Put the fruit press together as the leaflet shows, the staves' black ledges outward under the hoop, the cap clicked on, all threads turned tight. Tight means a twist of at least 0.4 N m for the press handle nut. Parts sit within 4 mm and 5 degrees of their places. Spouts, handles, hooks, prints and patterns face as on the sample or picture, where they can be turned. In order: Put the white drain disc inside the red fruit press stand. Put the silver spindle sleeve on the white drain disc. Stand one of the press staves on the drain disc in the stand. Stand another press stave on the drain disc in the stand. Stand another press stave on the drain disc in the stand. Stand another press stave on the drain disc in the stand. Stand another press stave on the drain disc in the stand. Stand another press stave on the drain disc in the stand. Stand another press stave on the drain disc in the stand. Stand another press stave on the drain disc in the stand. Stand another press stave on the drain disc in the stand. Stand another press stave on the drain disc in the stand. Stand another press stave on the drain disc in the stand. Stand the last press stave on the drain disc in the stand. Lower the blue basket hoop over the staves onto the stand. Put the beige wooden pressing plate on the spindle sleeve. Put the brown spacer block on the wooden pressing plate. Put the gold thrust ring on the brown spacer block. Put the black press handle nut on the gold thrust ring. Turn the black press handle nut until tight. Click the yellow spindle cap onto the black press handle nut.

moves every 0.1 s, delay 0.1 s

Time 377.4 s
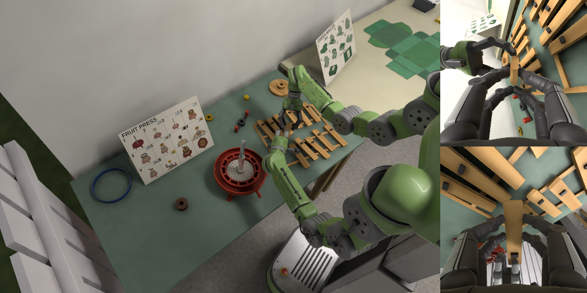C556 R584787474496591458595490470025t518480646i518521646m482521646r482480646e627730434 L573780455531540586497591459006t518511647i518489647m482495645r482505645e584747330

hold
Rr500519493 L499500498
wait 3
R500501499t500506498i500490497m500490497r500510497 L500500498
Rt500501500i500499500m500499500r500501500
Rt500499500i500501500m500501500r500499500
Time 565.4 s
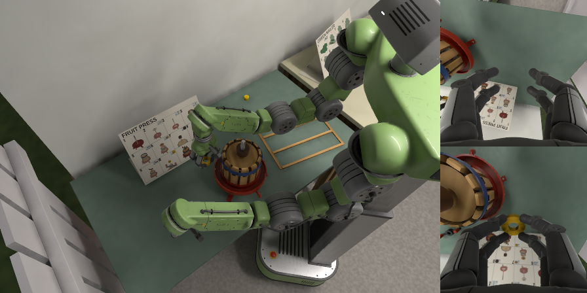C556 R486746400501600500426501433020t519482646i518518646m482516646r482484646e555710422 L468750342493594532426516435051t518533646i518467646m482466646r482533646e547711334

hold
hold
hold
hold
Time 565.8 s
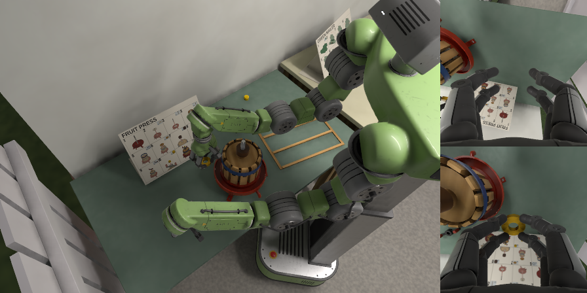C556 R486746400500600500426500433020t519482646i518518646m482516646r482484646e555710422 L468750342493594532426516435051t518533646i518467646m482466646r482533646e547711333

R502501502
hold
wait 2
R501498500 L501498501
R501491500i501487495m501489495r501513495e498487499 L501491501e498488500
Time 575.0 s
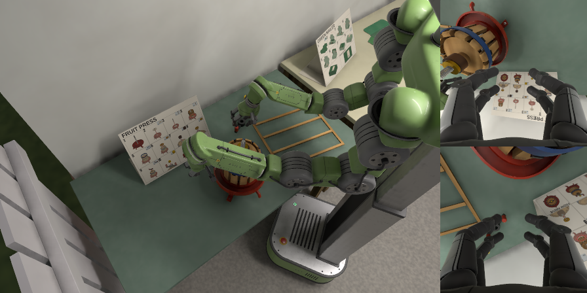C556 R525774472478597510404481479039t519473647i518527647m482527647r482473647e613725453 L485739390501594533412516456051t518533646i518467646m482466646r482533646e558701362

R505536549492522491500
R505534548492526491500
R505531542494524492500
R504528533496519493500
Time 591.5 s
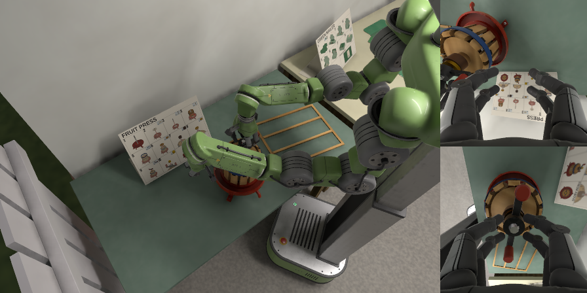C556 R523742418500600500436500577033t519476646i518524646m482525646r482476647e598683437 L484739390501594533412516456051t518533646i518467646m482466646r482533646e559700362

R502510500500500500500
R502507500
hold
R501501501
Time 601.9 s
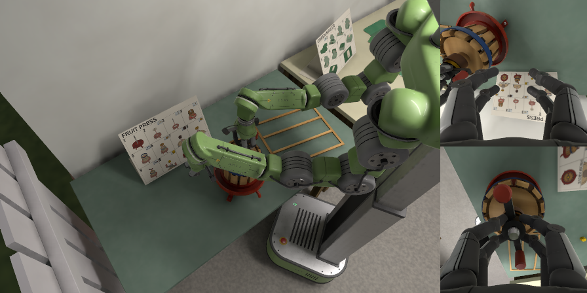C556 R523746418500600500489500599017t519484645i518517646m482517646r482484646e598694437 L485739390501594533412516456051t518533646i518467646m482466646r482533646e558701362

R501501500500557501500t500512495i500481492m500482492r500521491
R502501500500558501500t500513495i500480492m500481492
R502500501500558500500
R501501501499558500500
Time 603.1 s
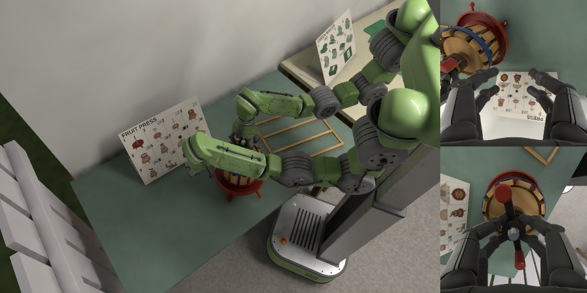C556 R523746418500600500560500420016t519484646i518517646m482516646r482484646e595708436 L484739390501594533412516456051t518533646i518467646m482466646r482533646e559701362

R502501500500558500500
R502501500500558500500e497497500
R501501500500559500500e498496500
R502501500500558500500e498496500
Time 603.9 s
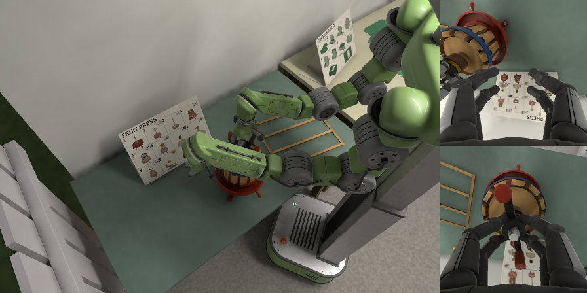C556 R523747418500600500412500453016t519484646i518517645m482516646r482484646e595708436 L485739390501594533412516456051t518533646i518467646m482466646r482533646e559700362

R501501500500543501500e498497500
R502500500500534501500
R501500500500528500500
R501500500499525500500
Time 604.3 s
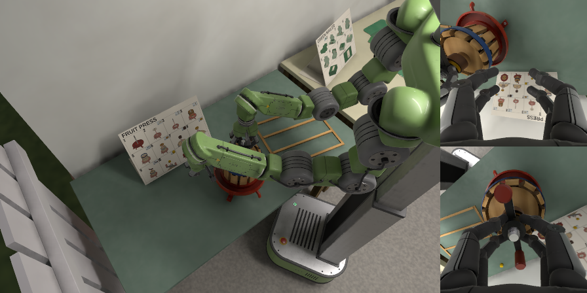C556 R523747418500600500400500506016t519484646i518517645m482516646r482484646e595709436 L484739390501594533412516456051t518533646i518467646m482466646r482533646e559700362

R501500500500523501500
R501500500500523501500
R501500500500523500500
R501500500500523500500
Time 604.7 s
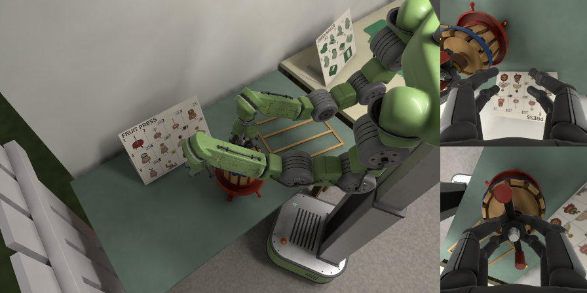C556 R523747418500600500407500536016t519484646i518517645m482516646r482484646e594711436 L484739390501594533412516456051t518533646i518467646m482466646r482533646e559700362

R501500500500523500500
R501500500500523500500
R501500500500522501500t499512494i501480491m501482492r501522490
R501500500500519501500i501480491m501482492r501522490
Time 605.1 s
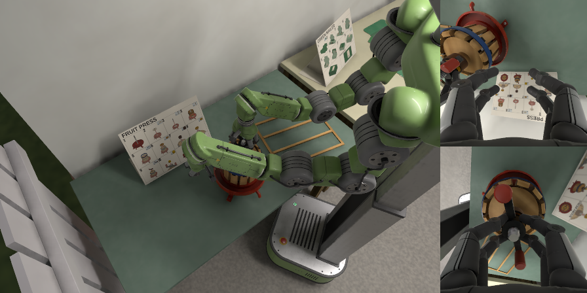C556 R523747418500600500425500566016t519484646i518517645m482516646r482484646e594713436 L484739390501594533412516456051t518533646i518467646m482466646r482533646e559700362

R501500500500512500500i501480491m501482492r501522490
R501500500500506500500i501480491m501482492r501522490
Rt499512495i501480491m501482492r501522490
Ri501480491m501482492r501522490
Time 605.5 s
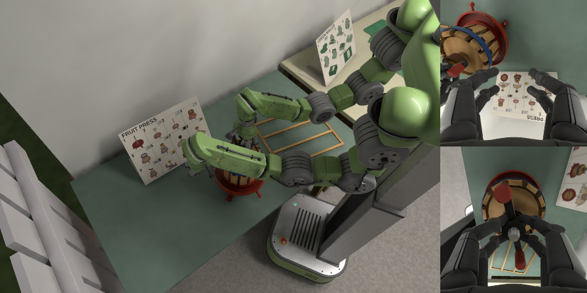C556 R523747418500600500436500577016t518484645i518517645m482516646r482484646e594713436 L484739390501594533412516456051t518533646i518467646m482466646r482533646e559700362

Ri501480491m501482492r501522490
Ri501480491m501482492r501522490
Ri501480491m501482492r501522490
Ri501480491m501482492r501522490
Ri501480491m501482492r501522490
Ri501480491m501482492r501522490
Ri501480491m501482492r501522490
Ri501480491m501482492r501522490
Ri501480491m501482492r501522490
Ri501480491m501482492r501522490
Rt500506498i501490497m501490497r501511496
R501499500t500499500i500499500m500499500r500501500
Ri500501500m500501500r500499500
Rt500499500i500501500m500501500r500499500
R501495500t500498499i500501499m500502499r500499499
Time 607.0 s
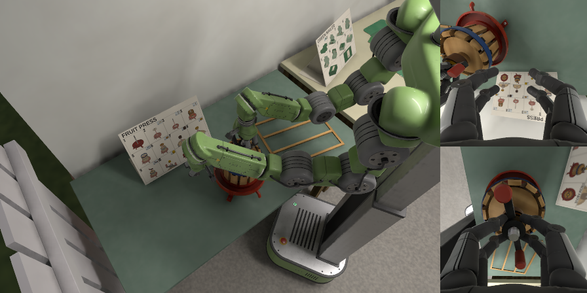C556 R523747418500600500436500577021t519482646i518519646m482518646r482482647e594713436 L484739390501594533412516456051t518533646i518467646m482466646r482533646e559700362

R501488500i500502499m500502499r500498499
R501485500500494500500t500496500i500503500m500503500r500497500
R501489501500484500500t500498501m500502500r500497500
R501493501500473500500t500498501m500502500r500497500
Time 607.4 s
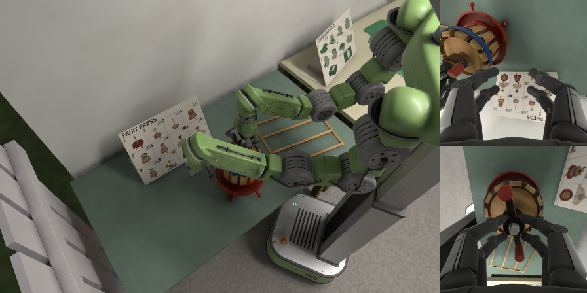C556 R523741418499600500428500569027t519479645i518522646m482522646r482479646e593708436 L484739390501594533412516456051t518533646i518467646m482466646r482533646e559700362

R502497501500462500500t500498500i500502500m500502500r500497500
R502498500500453500500t500498501
R501500500500447500500t500498501i500502501
R501501500500444500500m500501501
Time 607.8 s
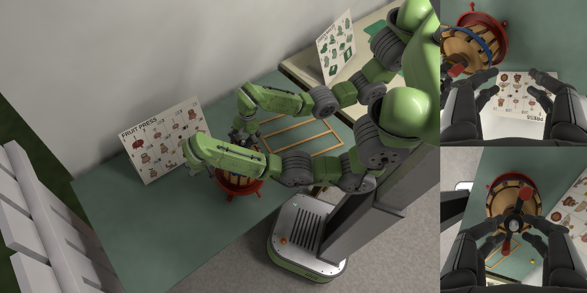C556 R523740418500600500402500520030t519477646i518523646m482523646r482476646e594704436 L484739390501594533412516456051t518533646i518467646m482466646r482533646e559700362

R501501501500442500500
R501501501500442500500
R501501500501442500500
R502500500501442500500
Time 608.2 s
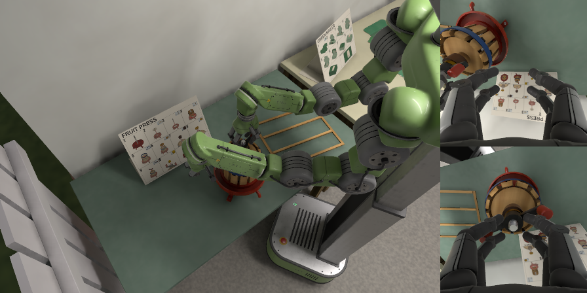C556 R523740418500600500429500430032t519476647i518524647m482524647r482476646e595700436 L484739390501594533412516456051t518533646i518467646m482466646r482533646e559700362

R502500500500442500500
R501501501500442500500
R501501501500443500500
R502502501500444500500
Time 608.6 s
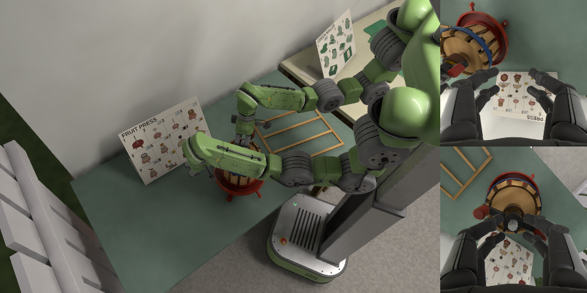C556 R523740418500600500497500400032t519476647i518524647m482524647r482476646e596696436 L484739390501594533412516456051t518533646i518467646m482466646r482533646e559700362

R502506500500447500500
R501509500500456500500
R501509501500469500500
R501507501500480500500
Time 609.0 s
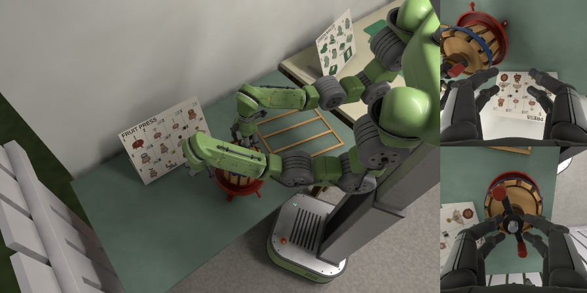C556 R523743418500600500567500426032t519476647i518524647m482524647r482476646e597694437 L484739390501594533412516456051t518533646i518467646m482466646r482533646e559700362

R502505501500489501500
R502505500500495501500
R502509500500498500500
R501509500
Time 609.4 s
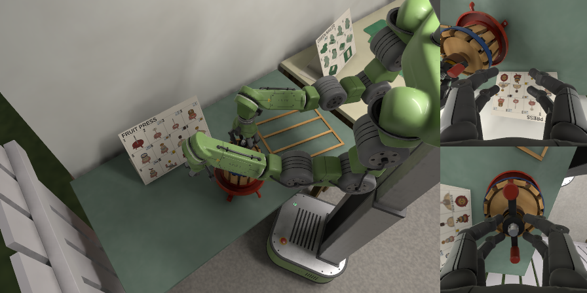C556 R523745418500600500575500434032t519476647i518524647m482524647r482476646e598695437 L484739390501594533412516456051t518533646i518467646m482466646r482533646e559700362

R501505501
hold
hold
hold
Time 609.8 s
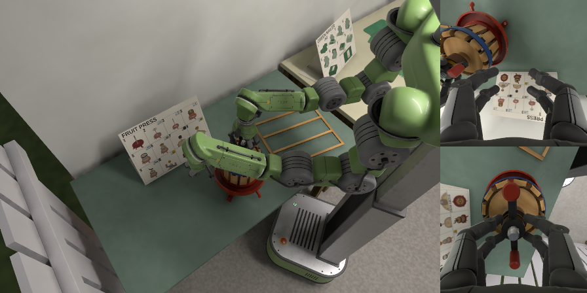C556 R523747418500600500575500434032t519476647i518524647m482524647r482476646e598696437 L484739390501594533412516456051t518533646i518467646m482466646r482533646e559700362

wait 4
R501502501t500505500i500494500m500494500r500504501
hold
Rt500505500i500494500m500494500r500504501
Ri500494500m500494500r500506500
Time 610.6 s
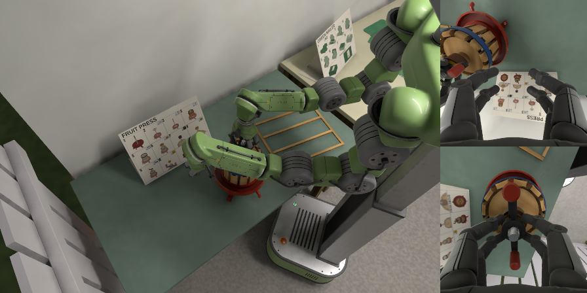C556 R523747418500600500575500434025t519480647i518520647m482520647r482479647e598696437 L484739390501594533412516456051t518533646i518467646m482466646r482533646e559700362

Rt500500499i500499499m500499499r500506499
R502501500500502500500t500502499i500496499m500497499r500503499
R502501500500510500500t500509497i500488496m500488496r500511496
R502501500500518500500t500514496i500481493m500481493r500517493
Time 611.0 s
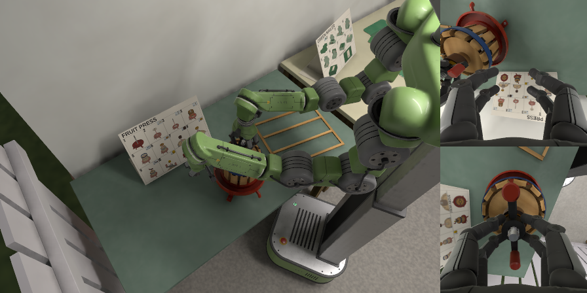C556 R523747418500600500573500431023t519480647i518519647m482519647r482481647e598697437 L484739390501594533412516456051t518533646i518467646m482466646r482533646e559700362

R502501501500522501500r500517493
R501500501500523501500t499511496i500483493m500483493r500518493
R501500501500523500500t499512495i500481492m500482492r500519492
R501500501500523500500t499513495i500480491m500481492r500520492
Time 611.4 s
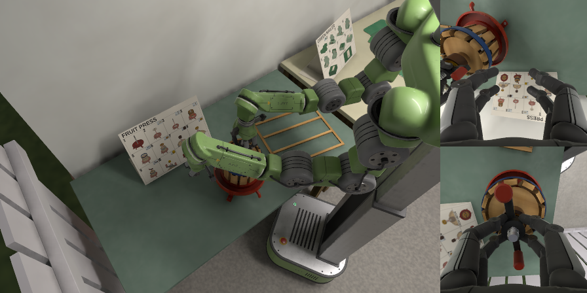C556 R523747418500600500543500410017t519484646i518516646m482515646r482483646e597699437 L484739390501594533412516456051t518533646i518467646m482466646r482533646e559700362

R501500501500523500500m500481491r500521491
R502500501500523500500t499513494i500479490m500480491
R502500501500523501500
R502500501500523501500t499514494i500477490m500478490r500522490
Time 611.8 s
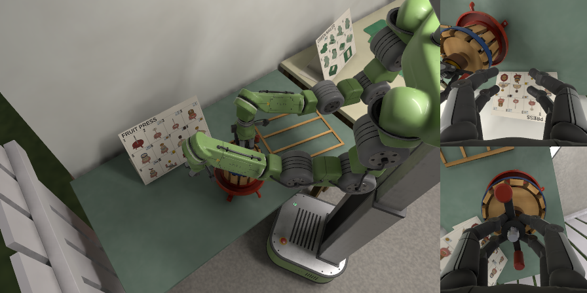C556 R523747418500600500510500400017t519484646i518516646m482515646r482483646e597701437 L484739390501594533412516456051t518533646i518467646m482466646r482533646e559700362

R502500501499523500500i500478490
R502500501499523500500
R502500500500524500500t500515494
R502500500500524500500
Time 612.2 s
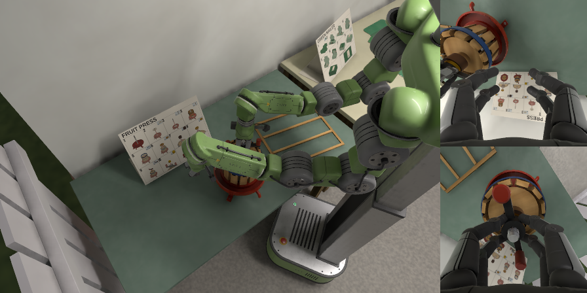C556 R523747418500600500476500403017t518483646i518515646m482516646r482484646e597703437 L484739390501594533412516456051t518533646i518467646m482466646r482533646e559700362

R501500500500524500500
R501500500500524500500i500480491r500520491e497499500
R501500500500519500500
R501501500500494500500i500482492r500519492
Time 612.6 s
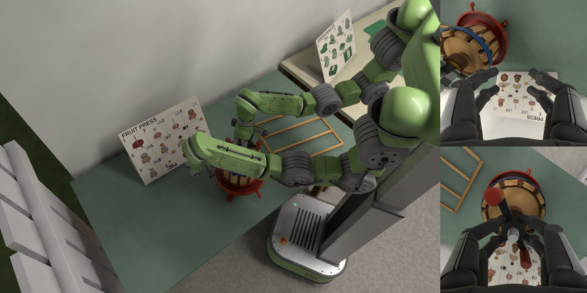C556 R523747418500600500449500414018t517480647i518514646m482520647r482485646e596704436 L485739390501594533412516456051t518533646i518467646m482466646r482533646e559700362

hold
Rm499474488
hold
hold
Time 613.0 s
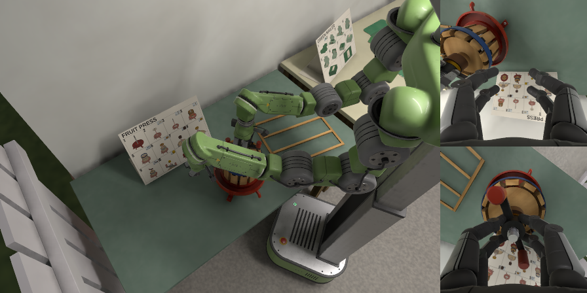C556 R523747418500600500460500409018t518481647i518515646m482517647r482484646e596703436 L485739390501594533412516456051t518533646i518467646m482466646r482533646e559700362

R502501500500506500500t501518493i499481492m499476489
R502501500500510500500
R502501500500511500500
R502501500500511501500t502519492i499482492m499474489r499519492
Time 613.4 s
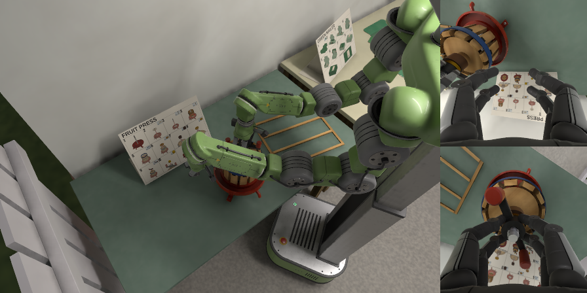C556 R523747418500600500453501412018t517480647i518514646m482519647r482484646e596703436 L484739390501594533412516456051t518533646i518467646m482466646r482533646e559700362

hold
R501501500500505500500i499483492m499473488r499518492
Ri499483493m499473488r499518493
Ri499484493m499473488r499518493
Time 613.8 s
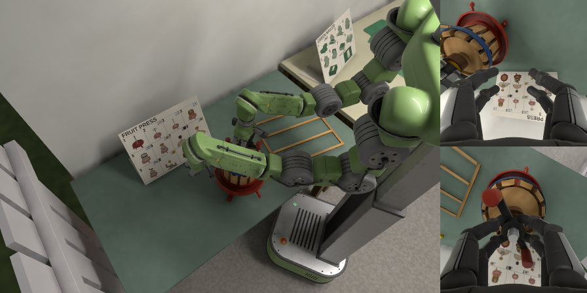C556 R523747418500600501449501414019t517479647i518514646m482520647r482484646e596704436 L485739390501594533412516456051t518533646i518467646m482466646r482533646e559700362

Rt501515494i499488495m499479492r499513495
Rt501505498i500496498m500493498r500505498
R502502500t500499500i500501500m500501500r500499500
Rt500499500i500501500m500501500r500499500
Rt500499500i500501500m500501500r500499500
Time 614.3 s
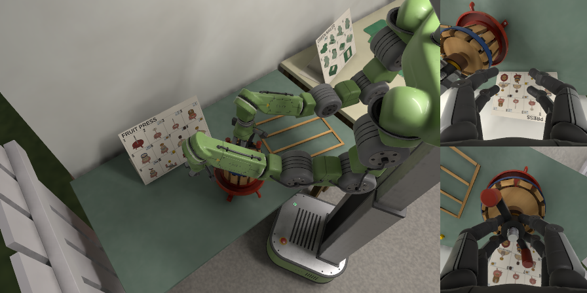C556 R523747418500600501447501415023t517476648i518516646m482522647r482482647e596704436 L484739390501594533412516456051t518533646i518467646m482466646r482533646e559700362

R502502501t500499500i500502500m500501500r500499500
Rt501496500i500507500m500504500r500494500
Rt501495499i500511500m500505499r500492500
R501499500t501497499i500509500r500492500
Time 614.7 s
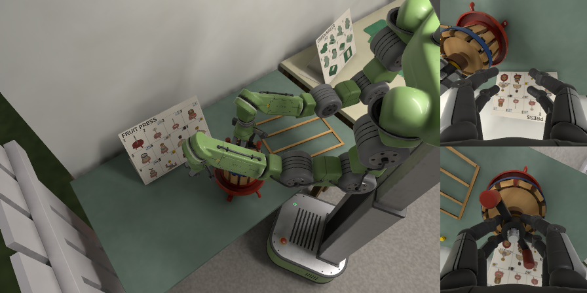C556 R523748418500600501446501416036t518472647i518524646m482527647r482476647e596704436 L484739390501594533412516456051t518533646i518467646m482466646r482533646e559700362

R501492500t501501499i500504500m500501499r500496500
R501482501m500499500r500499500
R502472505500497500500
R504467512501493500500r500501500
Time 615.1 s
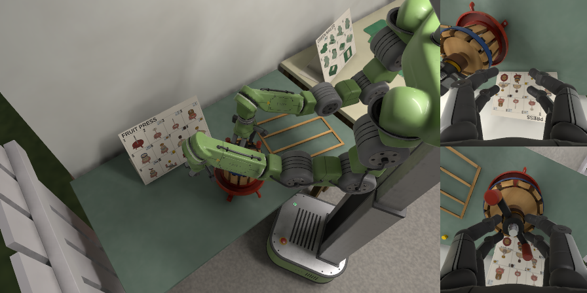C556 R523738419500600501448501414037t518473646i518526646m482527647r482473647e596700436 L484739390501594533412516456051t518533646i518467646m482466646r482533646e559700362

R509482530504480498500
R514502548507468496500
R515513558507462495500
R514515560505461495500
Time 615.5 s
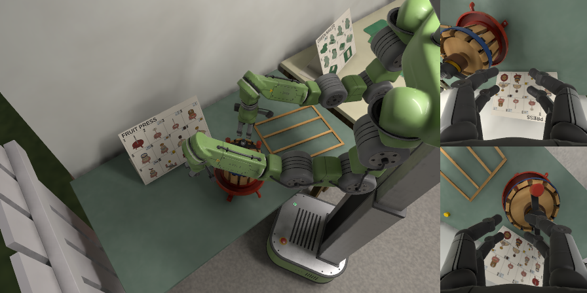C556 R528737437503600508486509401037t518473646i518526646m482526647r482474647e601695442 L485739390501594533412516456051t518533646i518467646m482466646r482533646e559700362

R512517559501460495500e513504519
R510520558498459495500
R508523558494458497500
R506524558491458499500
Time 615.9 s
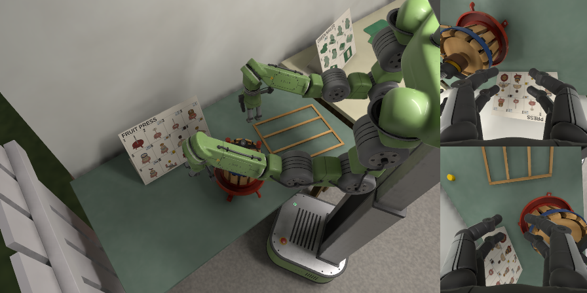C556 R532745462504600506546504411037t518473646i518526646m482526647r482474647e606697451 L484739390501594533412516456051t518533646i518467646m482466646r482533646e558700362

R506526558490458500500
R505526558491459501500
R506525557493460501500
R506524557495461502500
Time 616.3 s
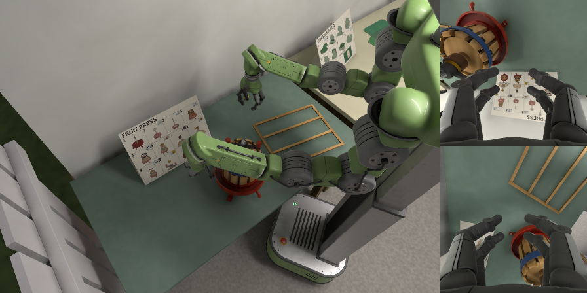C556 R535756487503600494589494454037t518473646i518526646m482526647r482474647e605698462 L485739390501594533412516456051t518533646i518467646m482466646r482533646e559700362

R506524556496462502500
R506523556498463502500
R506521554500465501500
R506520551501467500500
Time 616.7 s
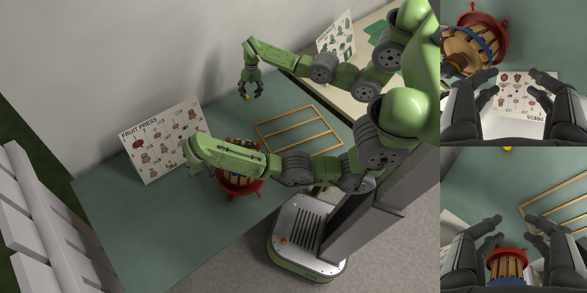C556 R538766511506599491600494508037t518473646i518526646m482526647r482474647e599696475 L485739390501594533412516456051t518533646i518467646m482466646r482533646e559700362

R505517544501472500500
R504514535501478500500
R503510524501484500500
R502506515501489501500
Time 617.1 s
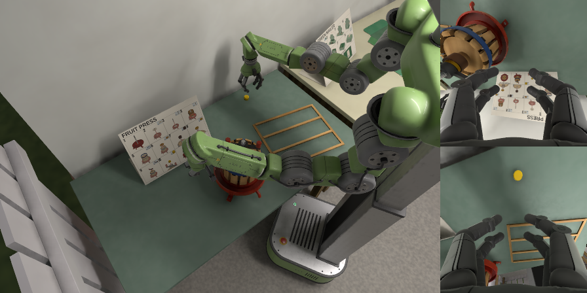C556 R540772527510599493591494541037t518473646i518526646m482526647r482474647e594693485 L485739390501595533412516456051t518533646i518467646m482466646r482533646e559700362

R502503507
R501501502501499500500
hold
hold
